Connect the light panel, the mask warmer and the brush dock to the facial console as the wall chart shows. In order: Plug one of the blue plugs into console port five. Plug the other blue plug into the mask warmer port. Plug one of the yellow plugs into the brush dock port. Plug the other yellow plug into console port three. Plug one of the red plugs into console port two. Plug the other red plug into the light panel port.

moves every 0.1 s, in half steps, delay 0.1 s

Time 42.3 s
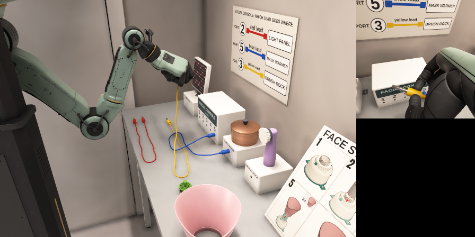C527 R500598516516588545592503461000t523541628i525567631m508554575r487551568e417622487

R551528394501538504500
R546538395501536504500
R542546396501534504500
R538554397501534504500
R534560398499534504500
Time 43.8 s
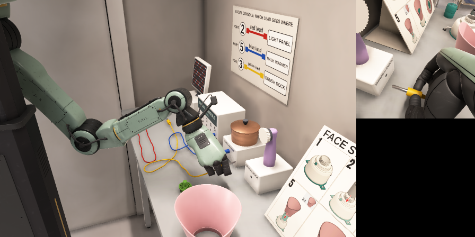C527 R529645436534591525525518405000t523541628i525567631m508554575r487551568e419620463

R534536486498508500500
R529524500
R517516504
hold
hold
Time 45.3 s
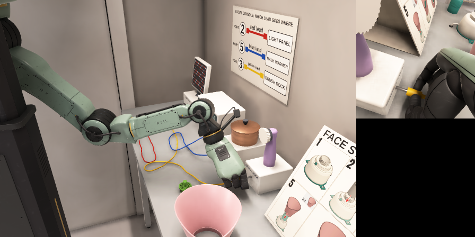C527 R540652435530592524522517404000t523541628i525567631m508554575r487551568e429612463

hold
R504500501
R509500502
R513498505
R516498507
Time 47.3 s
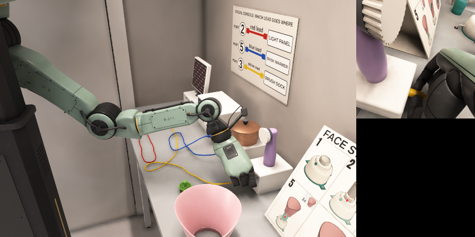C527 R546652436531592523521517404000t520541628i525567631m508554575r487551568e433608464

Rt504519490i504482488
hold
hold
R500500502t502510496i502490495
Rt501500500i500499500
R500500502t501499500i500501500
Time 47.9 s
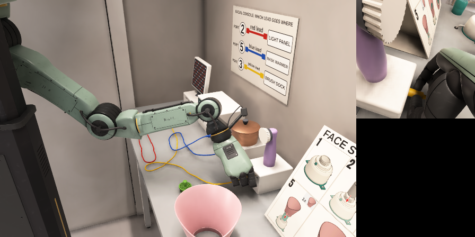C527 R546652436530592524521517404001t520541628i525567631m508554575r487551568e434607464

hold
Rt500500499i500500499
R498498500t500499500i500501500
R492482502500498500500t500495500i499505500m500500501r500500501
R483468508500494500500t501491500i498511499m500499506r500498505
R468464530498484499500t501494501i498510499m500498509r500497508
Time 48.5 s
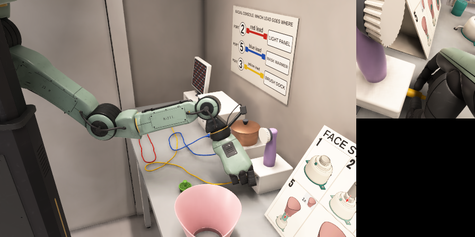C527 R545649437530592524523517404008t520536628i524573631m508554576r487551568e433608464

R455466555497474497500t501499501i499505500m500498509r500498508
R446474578499464496500t501502500i500499500m500500507r500499506
R441482592499460496500i500498500m500501505
R439486598499458496500r500500502
R439488600501456496500
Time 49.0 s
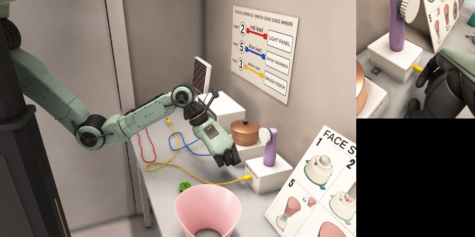C527 R531642456526592530550514415013t522533628i523579630m508552589r487548579e420620469

R441492602501456498500
R445496601501454498500
R448500604501454496500
R449504606501454496500
R449502606499454496500
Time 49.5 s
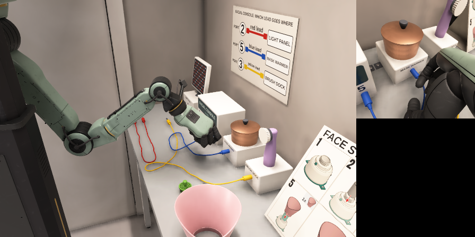C527 R513640488514591538584510447013t522534628i523579630m508553589r487548579e404631476

R449500606499454496500
R446502605501452496500
R446504605501452496500
R446506605499454496500
R446510605499454496500
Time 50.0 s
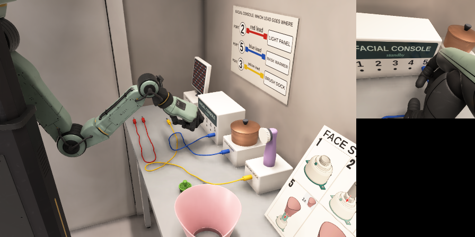C527 R498641517501592539599505488013t522534628i523579630m508553589r487548579e395634481

R449510600501456496500
R451510591501460496500
R457512580499464496500
R464516566500470498500
R476524547501480498500
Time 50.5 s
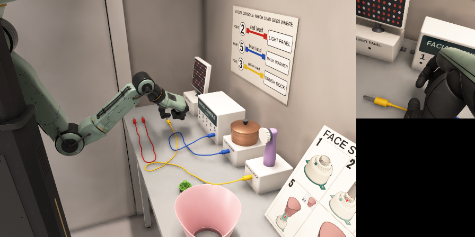C527 R485644541491593536597501523013t522534628i523579630m508553589r487548579e391635486

R486528530501488498500
R493520514502494500500
hold
hold
R500500500500500500500
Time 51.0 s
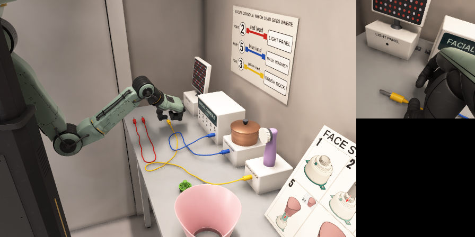C527 R483648545489593536596500529013t522534628i523579630m508553589r487548579e389636486

R499502502
R495508513
R491516525
R490522529
R492528527500502500500
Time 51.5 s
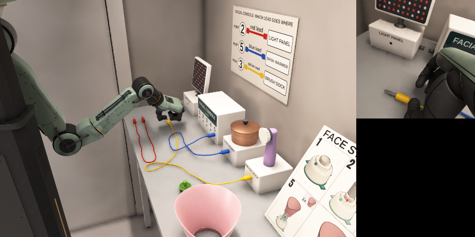C527 R481652550489593536596500529013t522534628i523579630m508553589r487548579e388636487

R494530518
R494532512
R497528505
R500520500
R500510500
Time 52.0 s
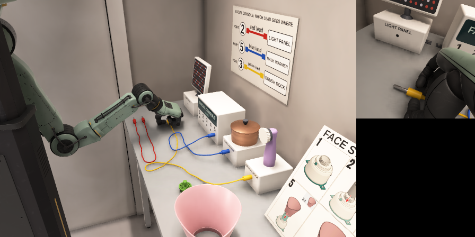C527 R480660552489593536596500528013t522534628i523579630m508553589r487548579e385637486

R500504500
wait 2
Rt500503500i500497500
Rt500504500i500495500
Ri501495500
Rt500503500i501495500
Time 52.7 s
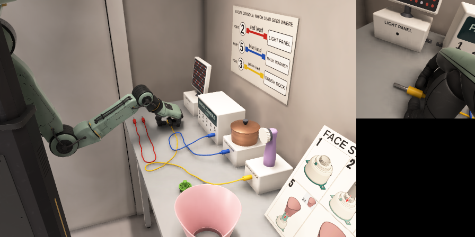C527 R480660552489593536596500528008t522537628i524575631m508553589r487548579e385637486

Ri501495500
Rt500502500i500495500
Rt500502500i500495500
Rt500499500i500499499
R500500500t500503498i501497497m500500498r500500498
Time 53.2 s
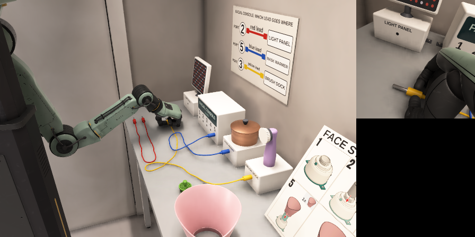C527 R480660552490593536596500528003t522539629i524569631m508553589r487548579e385637486

Rt501506497i502494496m500500496r500500496
R500496500t501507497i501493497
R500490500t500505499i500495499m500500496r500500496
R500482500t501503500i500498500m500500496r500500497
R500478500m500500496r500500497
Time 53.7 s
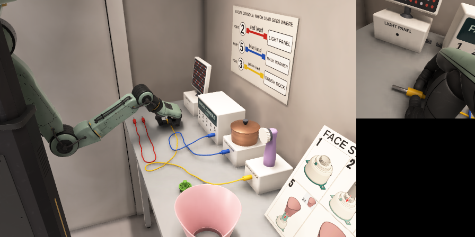C527 R480659552490593536596500528002t522539628i525568630m508553584r487548574e385637487

R500478500m500500496r500501497
R500476500t500505498i500496498m500500496r500501497
R500480500
Rm500501498r500501498
hold
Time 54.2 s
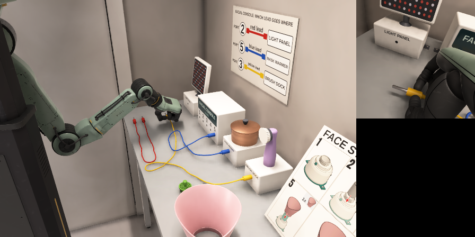C527 R481653552490593536596500528002t522540628i524568631m508553578r487549570e387637487

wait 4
R498500499
hold
hold
hold
R504480493498510500500t501507497i501493497r500501500
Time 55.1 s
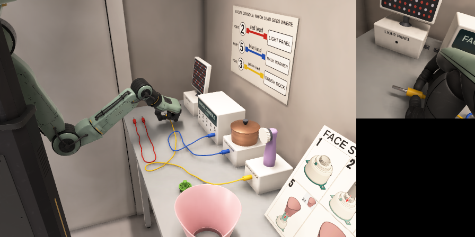C527 R480653552490593536596500528002t522540628i524568631m508554577r487550569e387637487

R509464484498524500500t502510496i502491496
R513470475500536500500t502511496i502490496m500500499r500501499
R515486468500546502500t502512494i502489494
R518492463499552502500t502514493i502487492
R518494461498556500500t503516492i503485491m500500499
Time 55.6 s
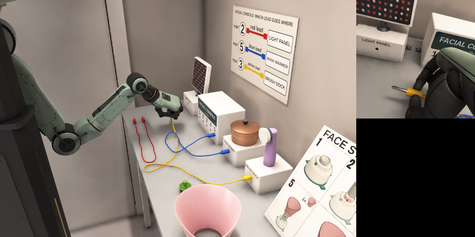C527 R484647546500593538600501497001t522541628i524567631m508554577r487551568e386637488

R518496461498556500500t503517491i504484490
R520498461498556500500t503519490i504482489
R518500463498556500500
R518500463498556500500
R520500463498556499500
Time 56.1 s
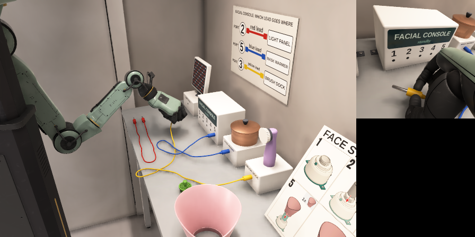C527 R490646534519593532584502446001t522541628i525567630m508554576r487551568e387636492

R520500463498556499500
R523502466498554500500
R525504467498554499500
R524506472498550499500
R526506478498542500500
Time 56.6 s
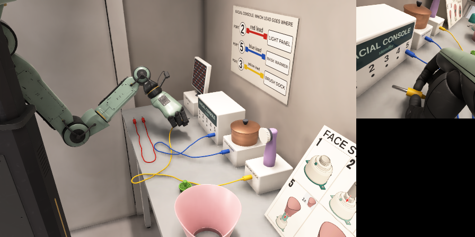C527 R497647524534592517545500411001t522541628i525567630m508554576r487551568e395632498

R536512486498532500500
R544518496498524500500
R540518503500514500500
R530514505
R515508505500500500500
